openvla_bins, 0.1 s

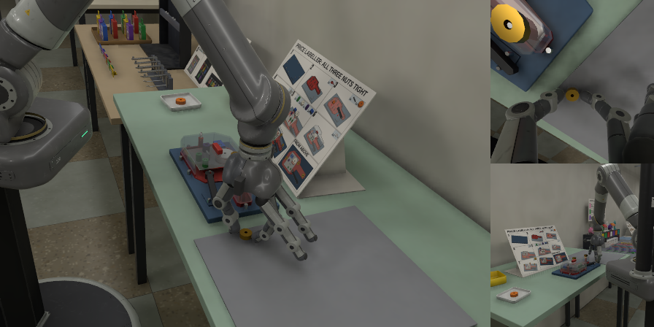R 2 132 884, -8 86 51, 90 29 -34, 28, tips 0 -27 176, 30 127 155, 0 25 178, -30 126 155. Base. Camera 1450, 9 -86 -51

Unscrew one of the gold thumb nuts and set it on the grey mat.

128 128 128 128 128 128 59 128 128 128 128 128 128 128 128 128 128 128 128 128 128 128
